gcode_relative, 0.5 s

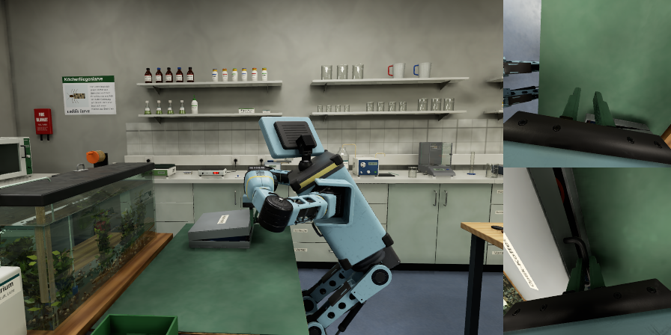R 381 -146 92, 34 1 -94, -94 -1 -34, 10. L 366 223 184, 1 0 -100, 100 1 1, 25. Base. Camera 304 1542 579, 6 -99 -12, -100 -6 -1

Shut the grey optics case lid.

T1 G91 G1 X-1.0 Y-0.1 Z-4.5 A-0.2 B0.8 C0.0 S7.0
